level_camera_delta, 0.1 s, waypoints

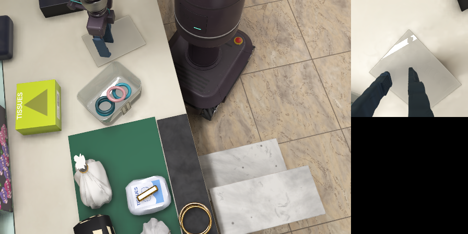R -264 1138 718, -1 100 -1, 12 1 99, 45. Camera 1876, -1 94 35, 100 1 0

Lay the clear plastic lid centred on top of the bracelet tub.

R522503499499501499500
